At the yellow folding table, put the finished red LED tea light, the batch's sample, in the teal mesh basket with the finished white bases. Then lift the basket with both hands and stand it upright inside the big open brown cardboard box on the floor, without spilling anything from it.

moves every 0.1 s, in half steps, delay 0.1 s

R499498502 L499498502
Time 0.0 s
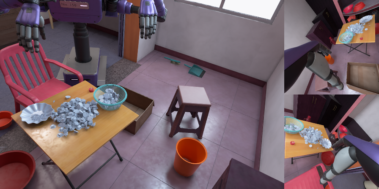C539 R340654561500600500512500401168t526482716i537682718m507683719r478684713l451681680e229626635 L514643634500600500488500599168t526519716i537317718m507317719r478316713l451319680e560639754

R501506503e520542492 L499506502e494526470
R502526501e540598483 L500524500e492554457
R502550501502500501500e555640479 L500546500e491578448
R501560498e561646480 L501554498503500499500e490586446
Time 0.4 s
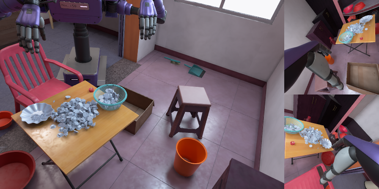C539 R340658561501600499512499401168t526481716i537682718m507683719r478684713l451681680e232635634 L514646634500600500488500599168t526519716i537317718m507317719r478316713l451319680e559643753

R502544501e563628484 L501542503e490578446
R501520506e564602487 L501522506e489564447
R500502507e562574493 L500506507500500500500e490544453
R499496504499500504500e544540498 L501496506e489526462
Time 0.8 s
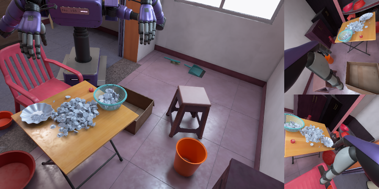C539 R340666561502600500511500401168t526481716i537682718m507683719r478684713l451681680e242662630 L514655634500600500488500599168t526519716i537317718m507317719r478316713l451319680e559658748

Le490512467
hold
R502504501
Rt500502501i500498501m500497500r500498500l500498501 L500504500t500498501i500502501m500503500r500503500l500502501
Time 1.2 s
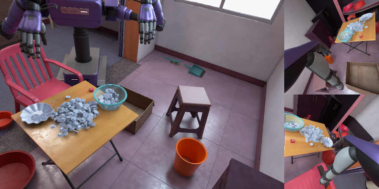C539 R340666561500600500512500401168t526481716i537682718m507683719r478684713l451681680e247666630 L514654634500600500488500599168t526519716i537317718m507317719r478316713l451319680e558660746

R501494503t500510501i500489501m500489500r500489500l500492504 L490508493500496500500t500490501i500511501m500511500r500511500l500508504e494504477
R502492501t500511501i500487501m500488500r500488500l500492504e493492500 L477518480500488500500t500488501i500513501m500512500r500512500l500508504e493498471
R501496498t500514501i500489500m500488500r500488500e487486498 L462538463500480500500t500486501i500511500m500512500r500512500e486508448
R499496497t500513500i500489500m500488500r500488500e487486498 L448550452498474499500t500487500i500511500m500512500r500512500e482510436
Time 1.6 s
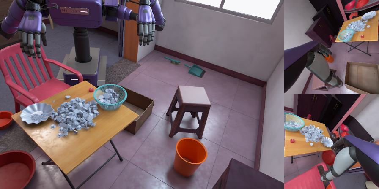C539 R340666561499600500512500401151t527493718i537669720m507671719r478672713l451673684e247665630 L511657631500600501482499598151t527507718i537331720m507329719r478328713l451327684e558659744

R502494497t500512500i500489500m500488500r500488500l500498501e488488500 L441558444498470499500t500488500i500511500m500512500r500512500l500502501e475514421
R501490496t500511500i500489500m500488500r500488500l500498501e490486501 L439556443498470499500t500488500i500511500m500512500r500512500l500502501e471508416
R499490497t500512500i500489500m500488500r500488500l500498501e490488501 L437558442497470501500t500488500i500511500m500512500r500512500l500502501e468504417
R501492496t500511500i500489500m500488500r500488500l500497501e491488499 L437560439497470501500t500489500i500511500m500512500r500512500l500503501e468494421
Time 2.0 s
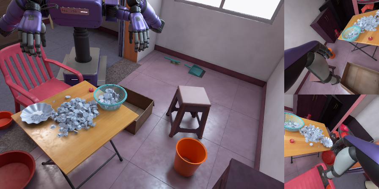C539 R340665560499600500512500401120t527509718i537655720m507655719r478656713l451670685e244660629 L499670619500600502459498591119t527490718i537345720m507345719r478344713l451330685e554659730

R502492494t500510500i500489500m500488500r500488500l500497502e493488500 L436562441497470501500t500490500i500511500m500512500r500512500l500503502e468482421
R502490497t500509500i500489500m500488500r500488500l500494503e493486500 L437560442497470498500t500491500i500511500m500512500r500512500l500506503e463472421
R502488497t500509500i500489500m500488500r500488500l501487505e493486500 L437556442496470499500t500491500i500512500m500512500r500512500l501513505e457468419
R502490494t500509500i500488500m500488500r500488500l501493503e494486501 L437554439497470501500t500491500i500512500m500512500r500512500l501507503e452464416
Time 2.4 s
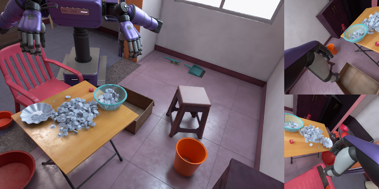C539 R341663559499600500512501401090t527522718i537639720m507639719r478639713l451665688e242655629 L486684606500600502437499578090t527477718i537361720m507361719r478361713l451335688e547654713

R500490493t500509500i500487500m500488500r500488500l500491502e500494500 L435550438497470501500t500492500i500506500m500505500r500505500l500509502e443458412
R502490494t500509500i500487500m500488500r500488500l500486501e506500499 L434542437496468499500t500492500i500505500m500505500r500504500l500514501e433450408
R503490495t500509500i500494500m500489500r500490500 L434528437496468499500t500497499i500505499m500502499l500520500e423444406
R504488493t500509500i500494500m500495500r500495500l500490499 L434520437496468499500t500501500i500502500m500501500l500508500e417434412
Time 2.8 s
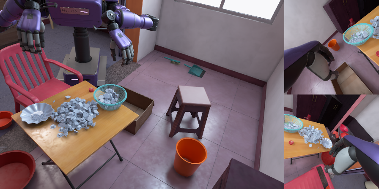C539 R341662557500600501512501401062t527534718i537623720m507623719r478623713l452646692e241651629 L472694592500600502419499559070t527466718i536371720m507371719r478370713l452354692e535643695

R503488492t500510500m500497500r500497500l500490499 L435510436496468499500t500499500i500502500m500501500e407430415
R503488492t500503499i500494499m500498499r500499500l500485500 L435502436496468499500t500486498i500507499m500504499l500505500e395428416
R503488492t499500500i500499500m500499500l500498500 L434498437496468499500t500497500i500499500m500501500l500506500e386428423
R503490492t500503499i500498499m500499500l500495500 L434498437496468499500l500507500e377432429
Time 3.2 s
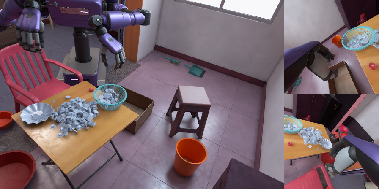C539 R342660554500600501512501401048t527543717i536617719m507618719r478619713l452631691e243649629 L458697578499600502407498536057t527459716i536377719m507374718r478371713l452363691e515627677

R503488495t501516497i500493498m500497499l500491500 L435496438496468499500m500498501e370452432
R503490495t500503500i500501500m500501500l500495500 L437496439496470499500i500499500e373486435
R503492495t500504500i500498500m500499500l500495500 L441502444494470498500e374502441
R503490495t499494502i500505501m500502501 L446508450494470498500e373502450
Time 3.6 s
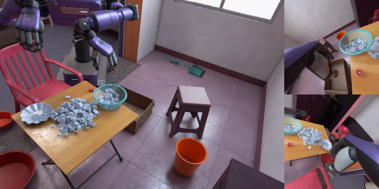C539 R343658552500600500512500401039t527550716i536615719m507617719r478619713l452626691e244647629 L445697564499600503401498511066t527464718i536372719m507372719r478371713l452367691e489615663

R502492497 L450516455494472498500e373506457
R503490495 L453522455494476498500e378524463
R502490497 L452536457494486498500
R502492497t500499500 L449558454
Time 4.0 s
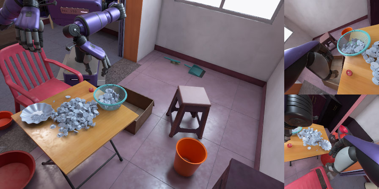C539 R343656551500600500512500401045t526547718i536618719m507618719r478619713l452623691e245646628 L434701553499600503401499488066t527464718i536372719m507372719r478371713l452367692e462614654

R502494497 L456570461
R501494498 L467566474
R500492500 L484540487
L494514498
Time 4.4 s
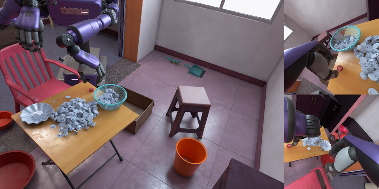C539 R344656550500600500512500401046t526546718i536618719m507618719r478619713l452623691e246645628 L426715546499600504401500488066t527464718i536372719m507372719r478371713l452368692e444626649

hold
L499500504
hold
L499500504499500502500
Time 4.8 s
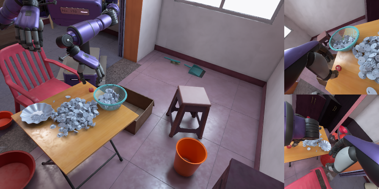C539 R344655550500600500512500401046t526546718i536618719m507618719r478619713l452623691e246645628 L426716545500600501401500489066t527464718i536372719m507372719r478371713l452368692e446626650

hold
R499494504
L499500502
hold
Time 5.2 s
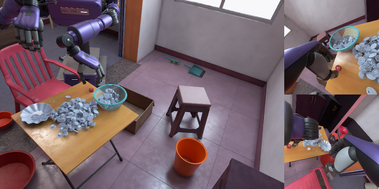C539 R343655550500600500512500401046t526546718i536618719m507618719r478619713l452623691e246645628 L426716545499600500401499489066t527464718i536372719m507372719r478371713l452368692e447626650

hold
R501498503
L499502504t500499500r500503500l500503500
L501518503t500490498i500505499m500503499
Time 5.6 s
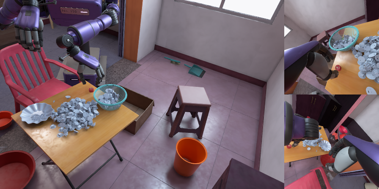C539 R344655550500600500512500401046t526546718i536618719m507618719r478619713l452623691e246645628 L426716545499600500401499489066t527464718i536372719m507372719r478371713l452368691e447626650

L499538502t500499500i500501500m500501500e464540493
L499552502t500489498i500506499m500504499e463552490
L499550502t500502501i500499501m500500501e465556491
L499544502t500491499i500505500m500503500
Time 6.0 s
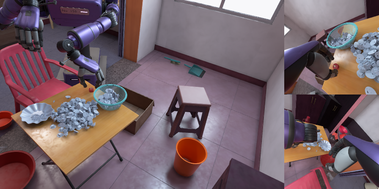C539 R343655550500600500512500401046t526546718i536618719m507618719r478619713l452623691e246645628 L426725545499600501401499489053t527455716i536377719m507375719r478374713l452370692e445630649

L499530502t500506501i500499500m500500501
L499512504i500499500
Lm500499500
hold
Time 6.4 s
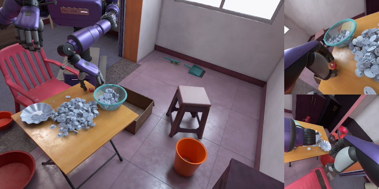C539 R344655550500600500512500401046t526546718i536618719m507618719r478619713l452623691e246645628 L425731544499600500401499489058t527460717i536376719m507375720r478374713l452370692e444634649

hold
hold
hold
L501496506
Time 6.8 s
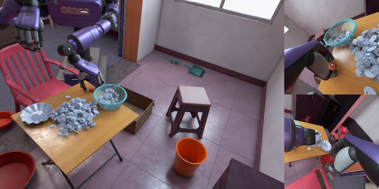C539 R344655550500600500512500401046t526546718i536618719m507618719r478619713l452623691e246645628 L425731544499600500401499489060t527461717i536375719m507375719r478374713l452370692e445634649

hold
hold
L499498504
hold
